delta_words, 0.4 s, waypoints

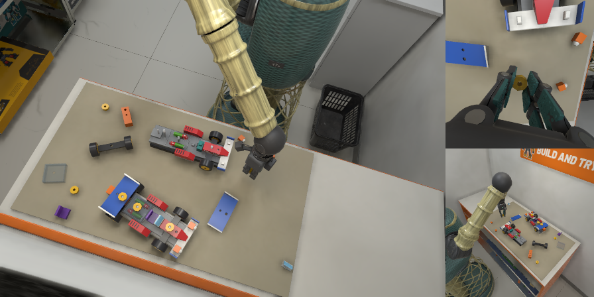R 208 966 360, 0 100 -1, 62 1 79, 23. Base. Camera 1083, 10 91 41, 99 -11 0

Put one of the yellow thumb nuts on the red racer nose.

R left 54 up 13 away 36 ccw 27 close 23 B500500500
